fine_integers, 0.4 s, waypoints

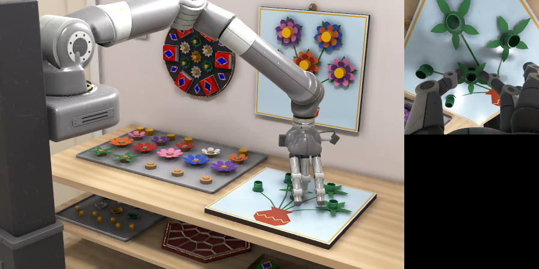R 624 -278 853, -2 -2 -100, -68 -73 3, 36, tips 0 -32 176, 30 114 165, 0 27 178, -30 114 165. Base. Camera -680 -1134 1527, 69 65 -32, 69 -72 1
62353,-27842,85264,29002,-11404,-160,3550,0,-3196,17594,3034,11384,16536,0,2684,17816,-3034,11393,16538,0,0,0

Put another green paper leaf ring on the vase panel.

62353,-27842,84264,29033,-11329,-158,2081,0,-2939,17519,3034,11425,16479,0,2456,17723,-3034,11401,16530,-8,0,12
